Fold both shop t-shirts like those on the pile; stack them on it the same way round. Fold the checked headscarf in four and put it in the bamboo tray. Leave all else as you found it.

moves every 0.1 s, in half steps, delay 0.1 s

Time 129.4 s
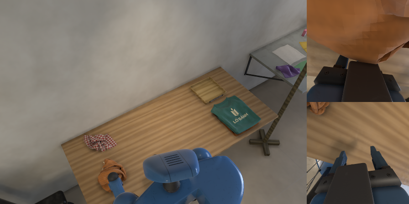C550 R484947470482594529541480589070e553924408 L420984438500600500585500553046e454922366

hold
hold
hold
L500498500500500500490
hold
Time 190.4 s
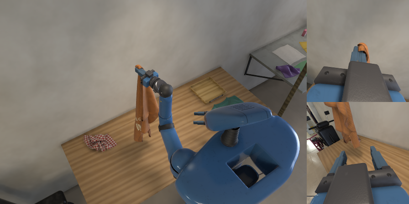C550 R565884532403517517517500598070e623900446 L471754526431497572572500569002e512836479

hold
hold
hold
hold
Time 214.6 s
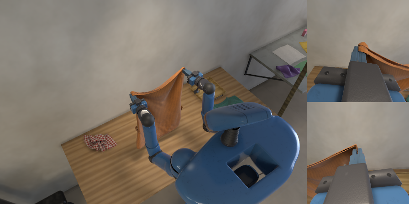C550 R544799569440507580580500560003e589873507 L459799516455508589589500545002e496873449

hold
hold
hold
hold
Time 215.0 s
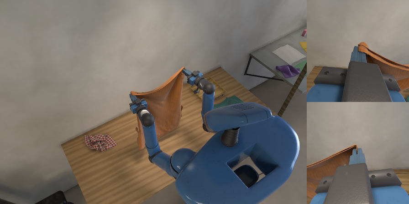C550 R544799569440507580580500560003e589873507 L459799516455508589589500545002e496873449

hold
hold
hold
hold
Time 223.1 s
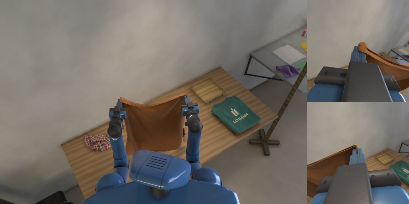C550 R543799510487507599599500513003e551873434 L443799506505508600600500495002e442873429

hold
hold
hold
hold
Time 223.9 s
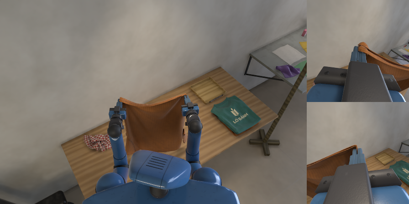C550 R543799510487507599599500513003e551873434 L443799506505508600600500495002e442873429

hold
hold
hold
hold
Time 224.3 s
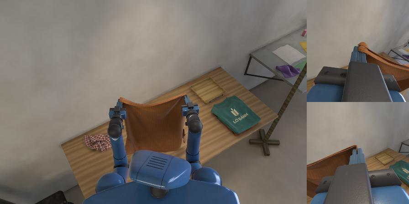C550 R543799510487507599599500513003e551873434 L443799506505508600600500495002e442873429

hold
hold
hold
hold
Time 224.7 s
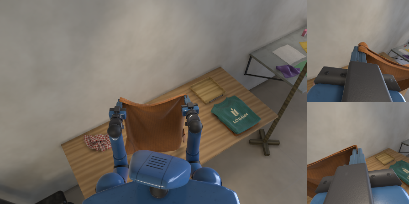C550 R543799510487507599599500513003e551873434 L443799506505508600600500495002e442873429

hold
hold
hold
hold
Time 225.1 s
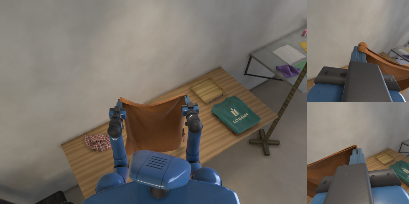C550 R543799510487507599599500513003e551873434 L443799506505508600600500495002e442873429

hold
hold
hold
hold
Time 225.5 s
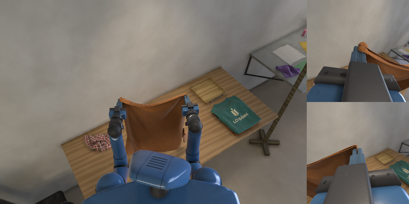C550 R543799510487507599599500513003e551873434 L443799506505508600600500495002e442873429

hold
hold
hold
hold
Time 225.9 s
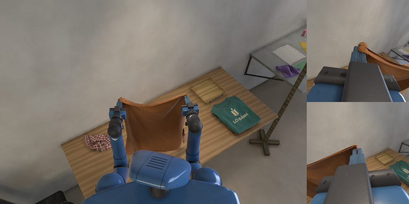C550 R543799510487507599599500513003e551873434 L443799506505508600600500495002e442873429

R496502496 L495502509
R493504493498502500500 L490504521
R489504491 L488504525
R487504491498502500500 L487504527
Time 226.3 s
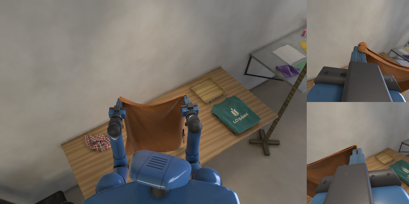C550 R542800509487508599599500513003e550873434 L442800508505508600600500495002e441873429

R487506491498502500500 L487506529
R487506489496502500500 L487506531
R485508485 L485506534498502500500
R482508484496502500500 L483508536
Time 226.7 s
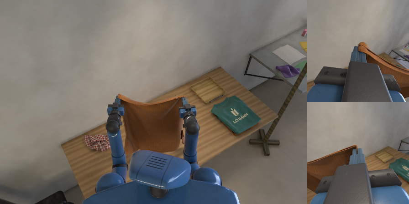C550 R539801507488510599599500512003e548874433 L439801515505508600600500495002e439872430

R476510482496502498500 L482508540
R472510481496502498500 L482510542
R470512479496504500500 L480512544
R467512475494504501500 L480512544
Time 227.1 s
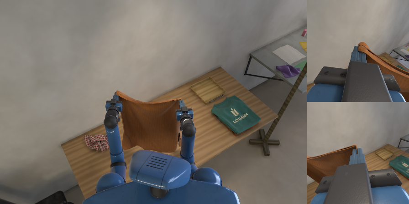C550 R534804504490513599599500510003e543875431 L436803524505509599600500495002e437870431

R463512471494502499500 L480512544498500500500
R459512470494500499500 L480514546
R453514466494500501500 L480514546
R448514463494500501500 L480514546
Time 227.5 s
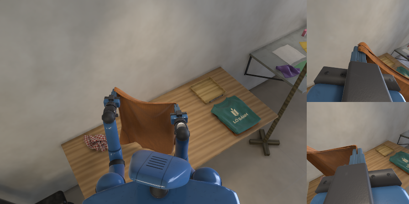C550 R526807498491517598600500509003e535876428 L431807535505510599600501495002e435868433

R446514459494502499500 L482514542498500500500
R444514459494502499500 L484514538
R444514459494500501500 L489512533
R446514459494500501500 L495514527498500500500
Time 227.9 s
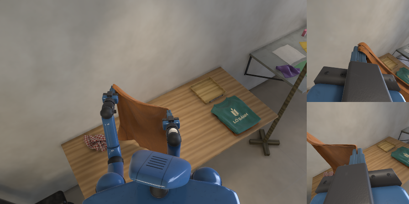C550 R514810489492522597600500508003e524877423 L427810545505511599600501495002e433865436

R448514459494500499500 L500514522
R450512461494500499500 L504512518
R454512462494500501500 L504510516
R457512466496500500500 L501510514498500500500
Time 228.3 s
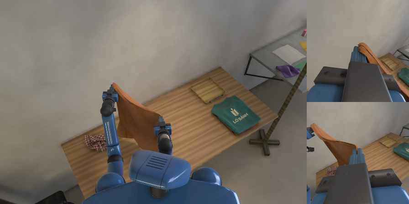C550 R503813481492526596600500508003e514877416 L426813550505512599600501495002e433863437

R459510468496500500500 L503510512
R461508470496500500500 L503508512
R465508473496500500500 L503508510
R469508475 L505506508498500498500
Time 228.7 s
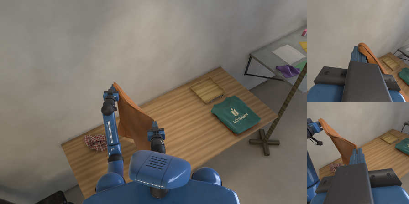C550 R493816473492529595600501509003e508877409 L427816554505513599600501495002e433862437

R472506477498500498500 L505506506
R474504478498500498500 L504506504
R476504480496500500500 L504506504
R478504482 L504504502
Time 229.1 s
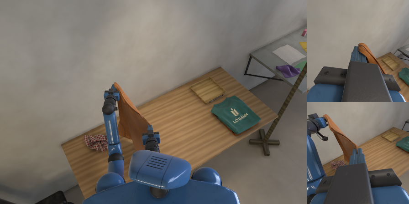C550 R487817468492531595600500509003e504877404 L428817555505514599600500495002e434862438

R489502489
L502500500
R502500500
hold
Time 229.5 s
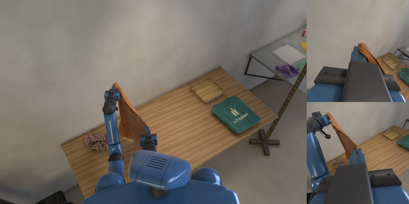C550 R484818466492533594600500509003e502877402 L428818556505514599600500495002e434862438

hold
hold
hold
hold
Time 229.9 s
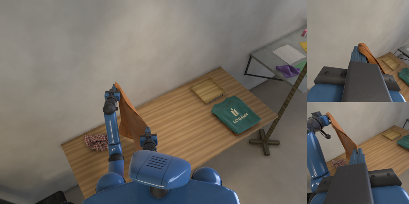C550 R484818466492533594600500509003e502877402 L428818556505514599600500495002e434862438

hold
hold
hold
hold
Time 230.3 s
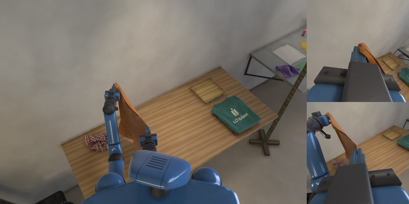C550 R484818466492533594600500509003e502877402 L428818556505514599600500495002e434862438

hold
hold
hold
hold
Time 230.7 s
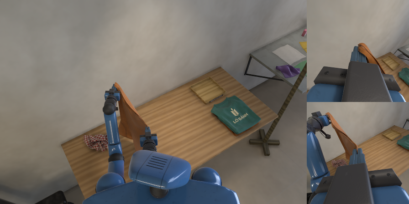C550 R484818466492533594600500509003e502877402 L428818556505514599600500495002e434862438

hold
hold
hold
hold
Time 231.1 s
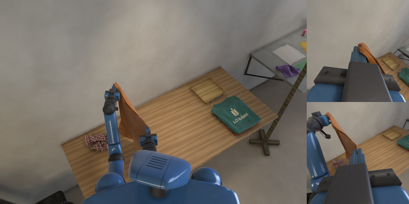C550 R484818466492533594600500509003e502877402 L428818556505514599600500495002e434862438

hold
hold
hold
hold
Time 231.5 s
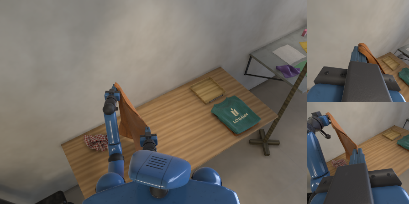C550 R484818466492533594600500509003e502877402 L428818556505514599600500495002e434862438

hold
hold
hold
hold
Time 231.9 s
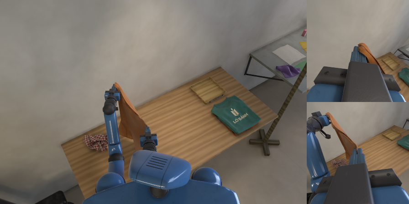C550 R484818466492533594600500509003e502877402 L428818556505514599600500495002e434862438

hold
hold
R504508500 L504508500
R506518501498500500500 L506518501498502500500
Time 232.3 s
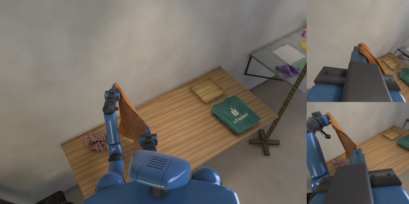C550 R484818466492533594600500509003e502877402 L428818556505514599600500495002e434862438

R510524503 L510524503
R513528505 L513526505498500500500
R515532505498502498500 L515530507496500500500
R517534504496502498500 L515534507
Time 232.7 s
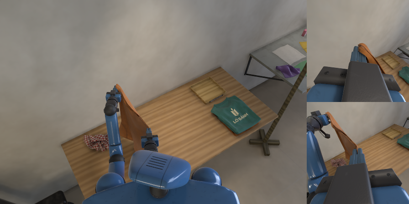C550 R486824467492534594600500509003e507881401 L430823557506515599600500494002e435864436

R519538506496500500500 L519540506496500500500
R521542510496500500500 L521544508496500500500
R525546512496500498500 L525546512496500500500
R529548511494500499500 L529550513496500500500
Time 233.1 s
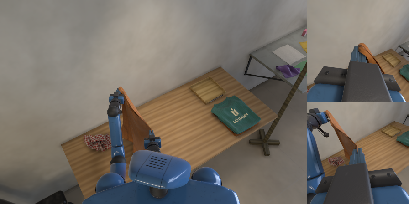C550 R490832469492536593600500508003e515886399 L434832558506518598600500494002e438866435

R533552513494500501500 L534552515494500501500
R536554515494500501500 L536552515494502501500
R538552516494500499500 L538552516494502501500
R540550516494500499500 L538552516494500501500
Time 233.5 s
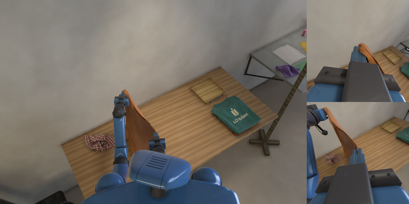C550 R497844472492541591600500509003e526892395 L441844562506522597600500494002e442868434

R540550518494500499500 L540548516494500501500
R538546518494502501500 L540544516494500501500
R536542517494502501500 L538540516
R536536515496500498500 L534536517496500500500
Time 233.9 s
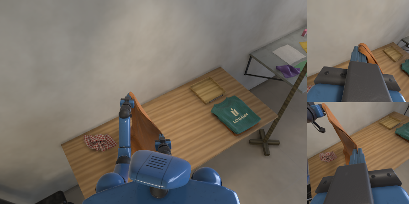C550 R505855476492545589600500508003e536896391 L450855566506527596600500494002e446867434

R531532513496500498500 L532532515
R529528511 L527528511496500500500
R525524512498500500500 L525524510
R523518510498500500500 L523518510498500498500
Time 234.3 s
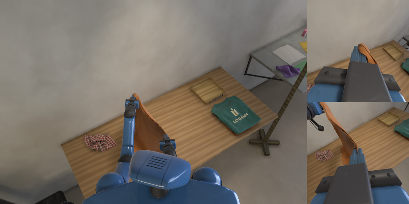C550 R512862480493548587600500508003e542898387 L457862569506529595600501494002e449865436

R521516508498500500500 L521516508498500498500
R517514506498500500500 L519514506496500500500
R511508505498502500500 L510508503
hold
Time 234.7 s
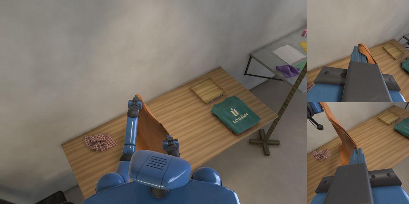C550 R517866482492550587600500509003e545898385 L461866572505531595600500494002e451863437

hold
hold
hold
R500498498
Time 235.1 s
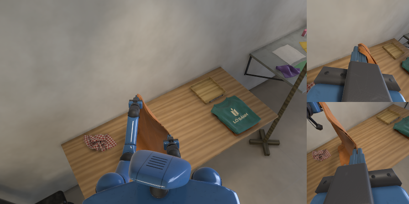C550 R517867482493550586600500508003e545898385 L462867572505532595600500494002e452863438

R498498498 L500500500
hold
hold
hold
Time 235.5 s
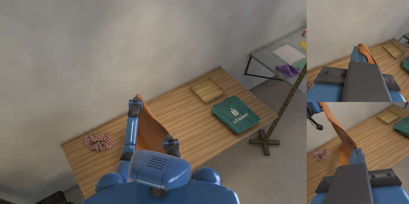C550 R517867482493550586600500508003e545898386 L461867572505532595600500494002e452863438

B502499500
B507494500
B514486500
L505502506 B520479500
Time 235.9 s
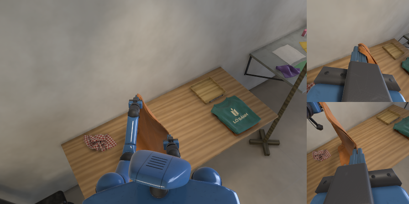C550 R517866483493550586600500508003e546898387 L462866572506531595600500494002e453863439

B525476500
B527474500
B525475500
B521479500
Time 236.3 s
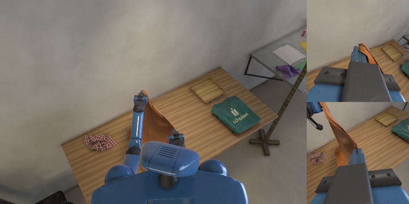C550 R528867494493550586600500508003e555898397 L472867584505532595600500494002e462863450

B516485500
R493492489502500498500 B509491501
R493494491
hold
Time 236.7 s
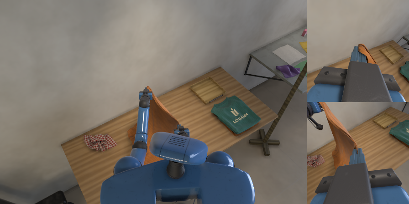C550 R535867502493550586600500508003e562898405 L479867592505532595600500494002e469863457

hold
hold
hold
hold
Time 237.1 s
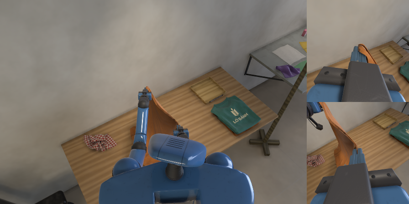C550 R534866501493550586600499508003e562898405 L478866591505531595600500494002e469863457

hold
hold
hold
hold
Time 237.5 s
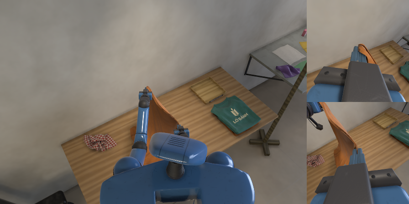C550 R535867502493550586600500508003e562898405 L479867591505532595600500494002e469863457

hold
hold
hold
hold
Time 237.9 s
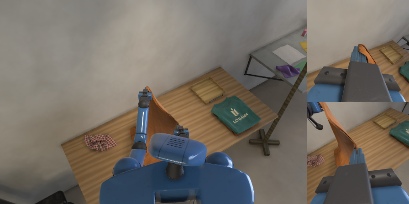C550 R534867501493550586600500508003e562898405 L478867591505532595600500494002e469863457

hold
hold
hold
hold
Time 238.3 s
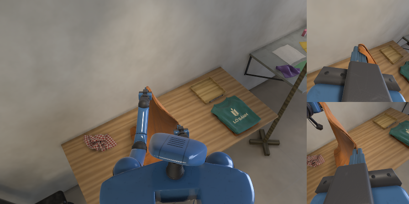C550 R534867502493550586600500508003e562898405 L478867591505532595600500494002e469863457

hold
hold
hold
hold
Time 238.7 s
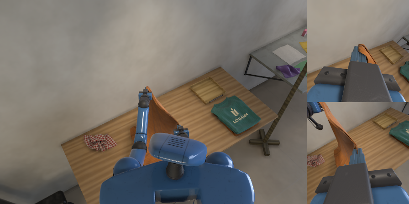C550 R534867502493550586600500508003e562898405 L479867591505532595600500494002e469863457

hold
hold
hold
hold
hold
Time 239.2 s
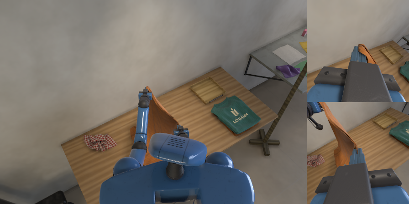C550 R534867502493550586600500508003e562898405 L478867591505532595600500494002e469863457

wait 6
R500502500 L500502498
R500510500e500512500 L500510498e500512500
R500522498e500524500 L500522500e500524500
R500534498e500536500 L500532500e500534502
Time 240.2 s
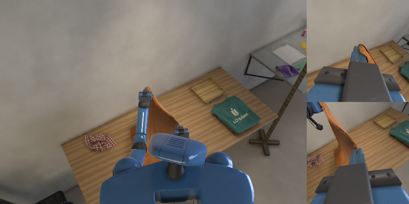C550 R534868502493550586600500508003e562899405 L478868591505532595600500494002e469864457

R500542500e502540498 L500540500e500540500
R500550500e503542492 L500550500e500542498
R500546500e503542494 L500546500e500540500
R500542498e502540498 L500542498e500540500
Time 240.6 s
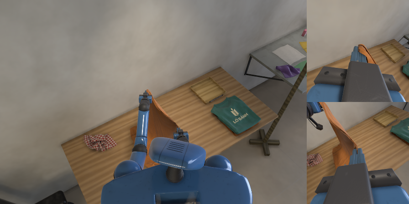C550 R534877502493550586600500508003e563908404 L478877591505532595600500494002e469872457

R502538498e500540502 L500536498e500540500
R500538498e500540502 L500536500e500540500
R500538500e500540502 L502538500e500540500
R500540500e500540500 L502542500e500540500
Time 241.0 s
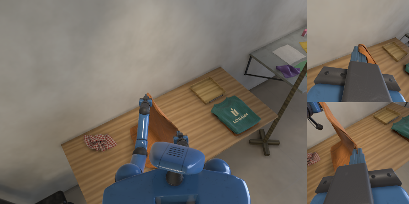C550 R534886501493550586600500508003e563917403 L478886591505531595600500494002e469881457

R500538500e500540500 L500538500e500540500
R500540498e500540500 L500538500e500540500
R500540498e500540500 L500538498e500542500
R500538498e500540500 L500538498e500542500
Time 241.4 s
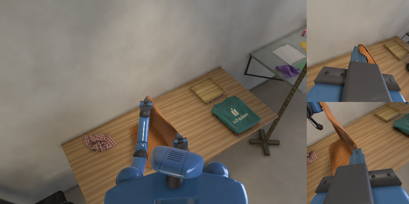C550 R534896502493550586600500508003e563926403 L479896591505532595600500494002e469890457

R500536500e498540502 L500538500e500540500
R500538500e500540502 L500538500e500540500
R502542500e500540500 L500540500e500540500
R502540500e500540500 L500540500e500540500
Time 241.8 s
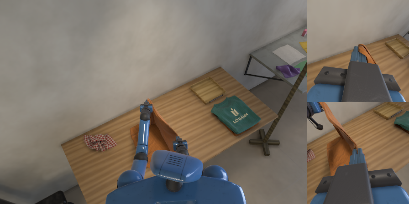C550 R534904502493550586600500508003e563935404 L479904591505531595600500494002e469899457

R500538498e498540502 L500538498e500540500
R500532498e497540506 L500530498e500540500
R500522500e495534511 L500522500e500534502
R500510500e497518508 L500512500e500518502
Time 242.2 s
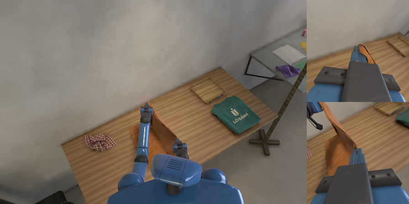C550 R534913502493550586600500508003e563944404 L478913591505531595600500494002e469908457

hold
hold
hold
hold
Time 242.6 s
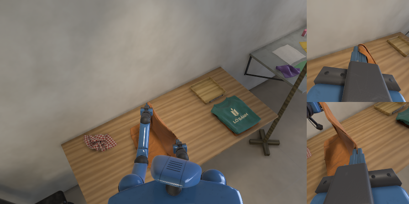C550 R534914502493550586600500508003e562946405 L478914591505531595600500494002e469910457

L500500500
B501499500
B504492500
B510481500
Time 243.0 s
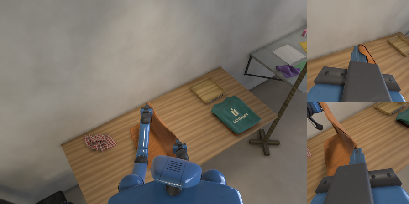C550 R534914502493550586600500508003e562946405 L479914591505532595600500494002e469910457

B517469500
B523460500
B527452500
B529449500
